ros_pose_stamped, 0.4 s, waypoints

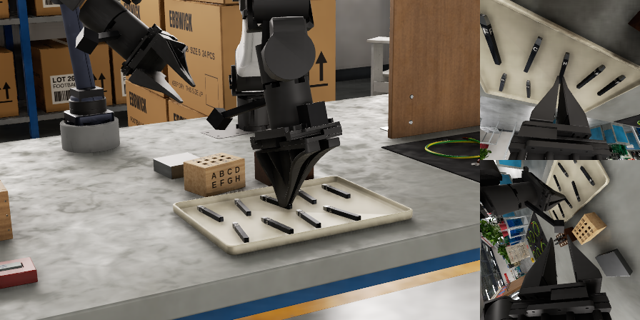R 339 10 145, 65 46 -61, -32 -56 -77, 25. L 489 73 17, 25 3 -97, -10 99 0, 5. Camera 1297 -476 330, -83 50 -26, 52 85 -3
right_pose: {position: {x: 0.3388, y: 0.0101, z: 0.1449}, orientation: {x: -0.844, y: 0.301, z: -0.257, w: 0.362}}
right_gripper: {position: 0.0247}
left_pose: {position: {x: 0.4890, y: 0.0727, z: 0.0173}, orientation: {x: -0.050, y: 0.991, z: 0.008, w: 0.127}}
left_gripper: {position: 0.0048}

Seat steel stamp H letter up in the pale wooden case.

right_pose: {position: {x: 0.3418, y: 0.0184, z: 0.1429}, orientation: {x: -0.845, y: 0.301, z: -0.260, w: 0.358}}
left_pose: {position: {x: 0.4832, y: 0.0697, z: 0.0405}, orientation: {x: -0.056, y: 0.993, z: -0.016, w: 0.107}}
left_gripper: {position: 0.0000}
